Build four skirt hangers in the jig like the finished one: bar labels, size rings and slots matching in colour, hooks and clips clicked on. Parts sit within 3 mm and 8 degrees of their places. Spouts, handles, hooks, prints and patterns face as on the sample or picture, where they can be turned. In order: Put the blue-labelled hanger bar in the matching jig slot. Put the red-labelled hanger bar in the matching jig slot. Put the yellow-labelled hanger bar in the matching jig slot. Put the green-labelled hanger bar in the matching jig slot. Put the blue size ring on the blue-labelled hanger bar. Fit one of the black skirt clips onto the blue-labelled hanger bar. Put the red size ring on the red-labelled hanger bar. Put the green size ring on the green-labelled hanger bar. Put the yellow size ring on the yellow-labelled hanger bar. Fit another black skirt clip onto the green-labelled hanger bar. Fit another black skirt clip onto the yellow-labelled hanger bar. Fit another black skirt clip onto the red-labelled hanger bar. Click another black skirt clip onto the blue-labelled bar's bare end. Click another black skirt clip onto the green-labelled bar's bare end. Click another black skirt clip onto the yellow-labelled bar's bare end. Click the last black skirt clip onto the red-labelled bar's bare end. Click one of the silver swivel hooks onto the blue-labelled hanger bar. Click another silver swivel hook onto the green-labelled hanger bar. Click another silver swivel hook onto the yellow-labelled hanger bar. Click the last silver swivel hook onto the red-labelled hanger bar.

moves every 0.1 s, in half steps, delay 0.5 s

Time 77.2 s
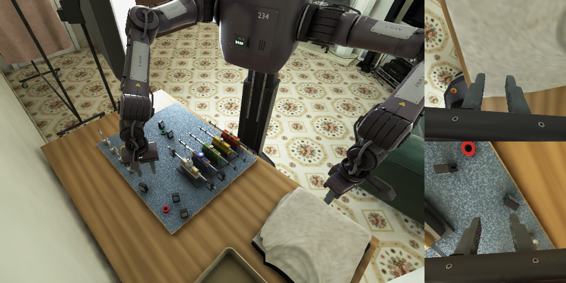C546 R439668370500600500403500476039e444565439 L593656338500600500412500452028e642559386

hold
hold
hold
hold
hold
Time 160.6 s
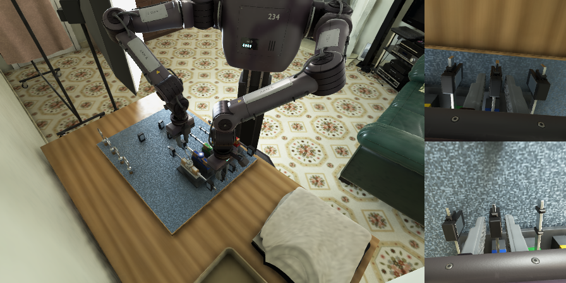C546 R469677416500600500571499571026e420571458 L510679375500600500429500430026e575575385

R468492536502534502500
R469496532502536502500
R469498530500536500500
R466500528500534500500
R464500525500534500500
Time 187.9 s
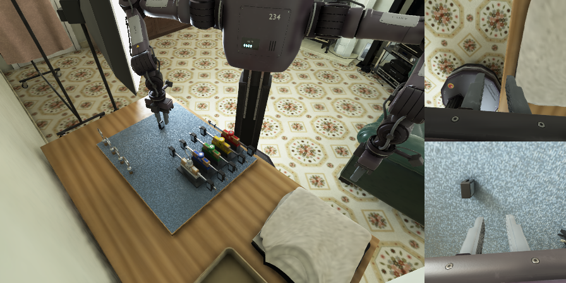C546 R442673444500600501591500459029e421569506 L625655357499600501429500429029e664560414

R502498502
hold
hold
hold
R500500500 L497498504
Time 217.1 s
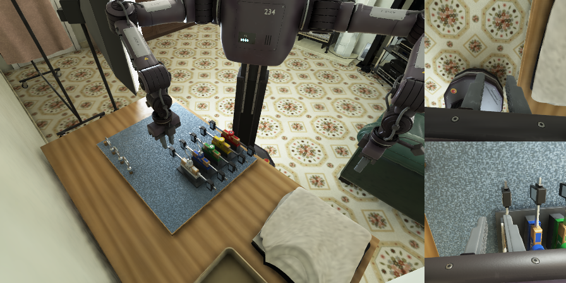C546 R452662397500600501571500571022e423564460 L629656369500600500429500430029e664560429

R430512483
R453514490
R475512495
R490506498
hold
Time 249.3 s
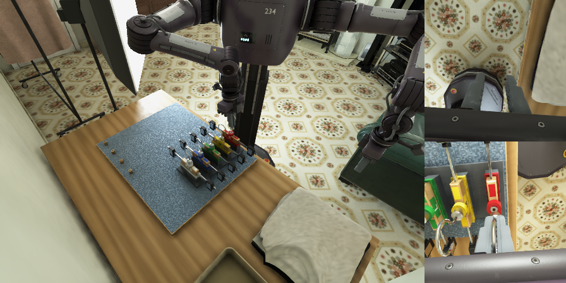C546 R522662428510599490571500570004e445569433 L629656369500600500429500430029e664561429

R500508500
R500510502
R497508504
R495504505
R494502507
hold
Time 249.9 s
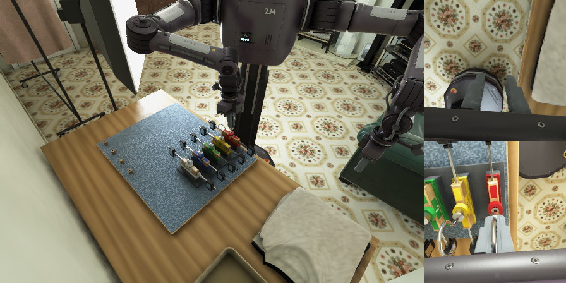C546 R521663428510599490571500570004e445570434 L629656369500600500429500430029e664561429

R497502504504500503500
R500504500511500508500
R502506498514500513500
R504508499512500513500e543490470
R504506501509500508500e535486479
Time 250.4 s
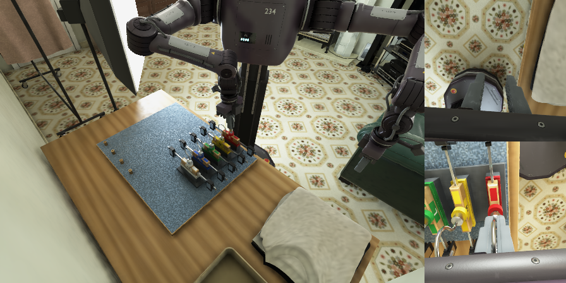C546 R521665428510599490571500570004e444571434 L629656369500600500429500430029e664561429

R500502500
hold
hold
hold
R500502502
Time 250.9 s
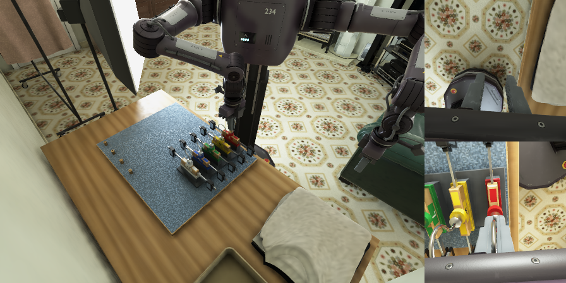C546 R521666428502600499571500570004e452570429 L629656369500600500429500430029e664561429

R500506502
R500514502
R500520502500500500500
R500524502
R498528502
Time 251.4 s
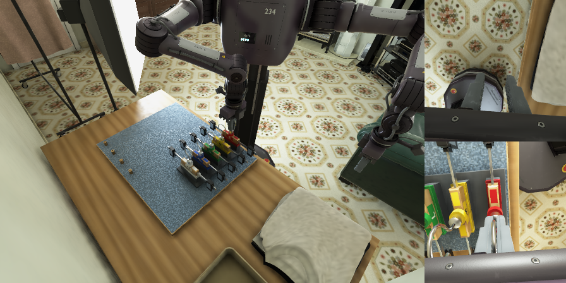C546 R521667428500600500571499570004e453569428 L629656369500600500429500430029e664561429

hold
hold
hold
hold
R497518504
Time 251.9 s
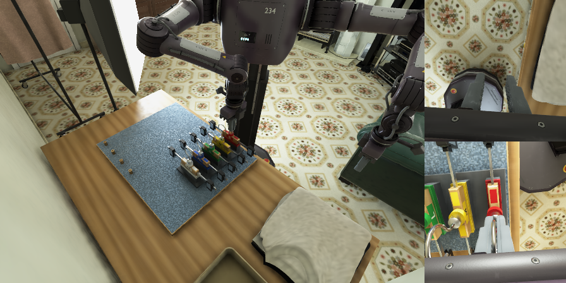C546 R521667428500600500571500570004e454570428 L629656369500600500429500430029e664561429

R497508504
R497498504
R499492504
R499490504
hold
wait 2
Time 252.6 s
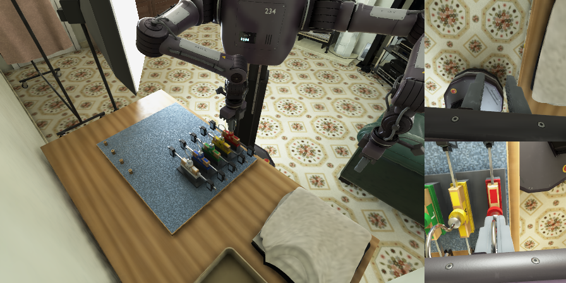C546 R521667427500600500571499571004e453570428 L629656369500600500429500430029e664561429

R500502502
R500508502500500500513
hold
hold
hold
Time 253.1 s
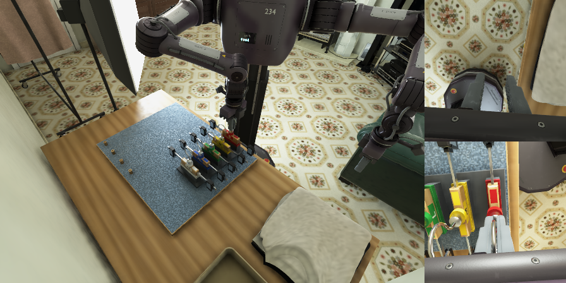C546 R521666428500600500571500570004e453569428 L629656369500600500429500430029e664561429

R497498504
R492496509
R484492517
R471484531e472484515
R455478540e458476526
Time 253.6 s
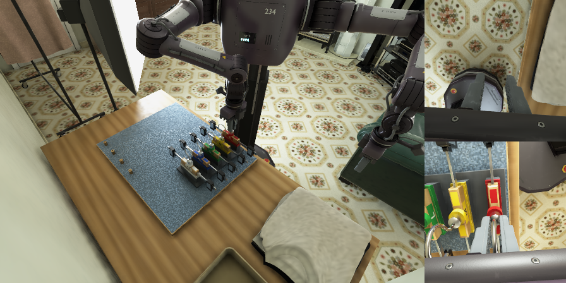C546 R522667428500600500571500570017e454570428 L629656369500600500429500430029e664561429

R435474535
R417472525500500500540
R407472515500500500540
R406472509500500500540
R417478505500500500540
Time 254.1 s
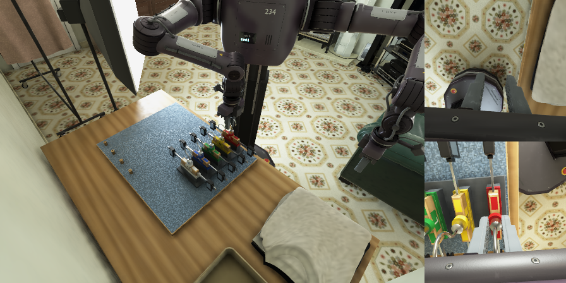C546 R518665431500600500571500570017e450568430 L629656369500600500429500430029e664561429

R434482502500500500540
R453488500500500502540
R471492500500500502531
R487496501
hold
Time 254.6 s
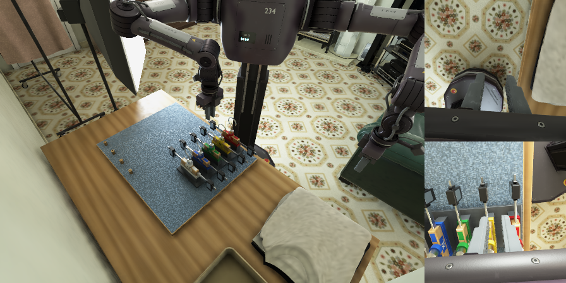C546 R493657437501600500571499570028e425561456 L629656369500600500429500430029e664560429

R500500502
hold
hold
hold
hold
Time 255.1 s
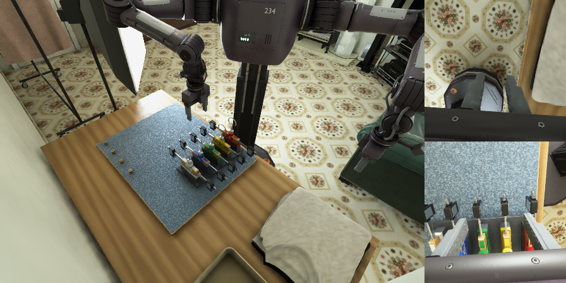C546 R484654437500600500571500571080e421560464 L629656369500600500429500430029e664560429

hold
hold
hold
hold
hold
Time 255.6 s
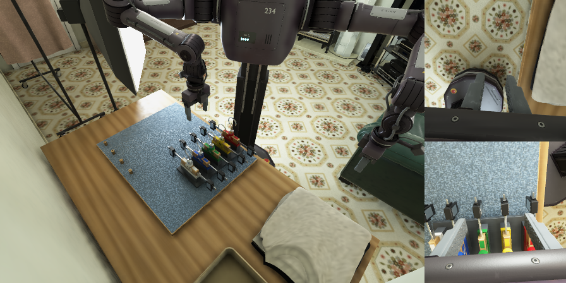C546 R484654437500600500571500570080e421560464 L629656369500600500429500430029e664560429

hold
hold
hold
hold
hold
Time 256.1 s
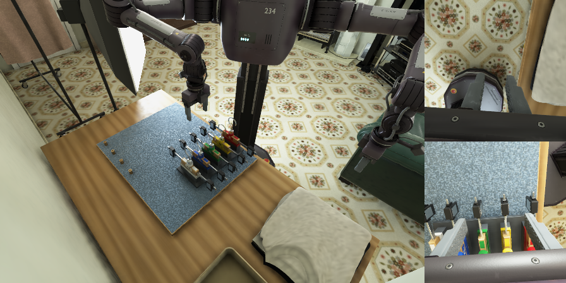C546 R484654437500600500571500570080e421560464 L629656369500600500429500430029e664560429

done
